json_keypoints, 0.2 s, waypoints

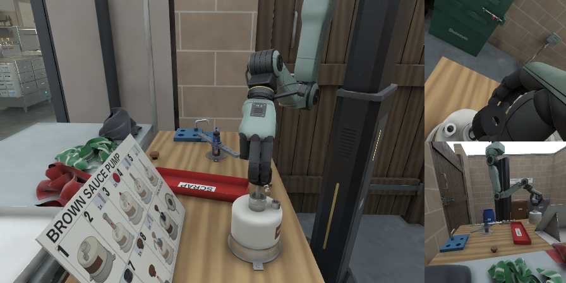R -26 471 229, -1 0 -100, -43 90 0, 48, tips 19 22 148, 31 89 150, 8 90 150, -14 52 67. Base. Camera -317 974 531, 62 -69 -38, -74 -67 1
{"arm": {"points": [-24.0, 471.0, 349.2, -11.0, 439.7, 229.1, -40.2, 501.4, 229.3], "thumb": [19.3, 22.4, 148.5], "index": [30.8, 89.1, 149.8], "middle": [8.4, 90.3, 150.1], "ring": [-13.6, 51.8, 67.1]}, "base": [0.0, 0.0, 0.000]}

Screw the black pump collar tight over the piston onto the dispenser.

{"arm": {"points": [-25.5, 469.8, 324.2, -14.3, 446.2, 204.1, -36.9, 494.9, 204.4], "thumb": [20.4, 39.6, 145.8], "index": [29.6, 81.8, 148.7], "middle": [8.2, 80.1, 147.8], "ring": [-13.5, 51.9, 67.1]}, "base": [0.7, 0.0, 0.000]}
